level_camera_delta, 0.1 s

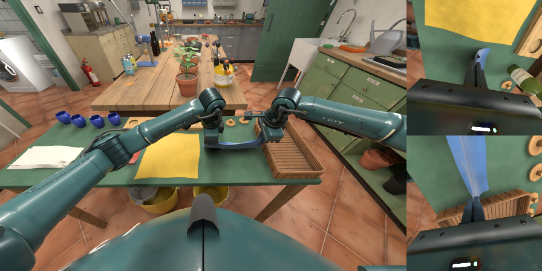R 233 406 377, 0 98 19, -2 -19 98, 2. L 26 406 373, 1 98 19, -1 -19 98, 2. Base. Head 0 45. Camera 1297, 0 71 71, 100 0 0

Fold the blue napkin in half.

R500508488505500501503 L500509488505500500498 B500500500 E501499
